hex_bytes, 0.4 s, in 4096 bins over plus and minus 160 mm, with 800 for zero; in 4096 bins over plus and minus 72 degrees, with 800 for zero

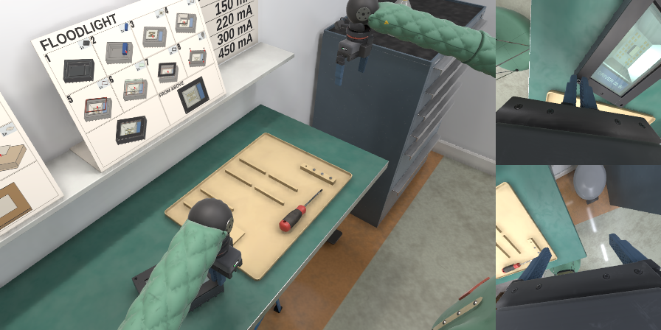R 314 627 1098, 0 100 0, 75 0 67, 110. L -83 801 485, 0 100 0, -82 0 57, 8. Camera 863, -1 68 74, 100 2 0

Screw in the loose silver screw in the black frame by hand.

8008018008008008000007FC7F680480680483CF41
